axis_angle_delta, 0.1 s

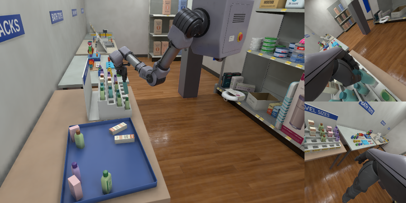R 433 -249 468, 0 0 -100, 100 0 0, 96, tips 15 -12 123, 26 105 124, 5 106 125, -16 106 122, -40 102 103. L 591 170 264, 1 -7 -100, -65 75 -6, 14, tips 15 -31 125, 22 -60 125, 5 -60 126, -12 -43 56, -28 -40 50. Base. Camera -492 954 742, 63 -63 -44, -70 -72 3

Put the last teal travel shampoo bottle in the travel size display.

right position: 0.0 0.0 0.0; rotation: 0.93 0.35 0.14 0.1
left position: 1.4 -2.0 -4.3; rotation: 0.82 -0.57 0.09 4.3; gripper: 0.0; thumb: 0.1 -1.1 -0.3; index: 0.0 0.4 -0.2; middle: 0.0 0.7 -0.3; ring: 0.0 0.0 0.0; little: 0.0 0.1 0.1
base: 0.0 0.0 0.0
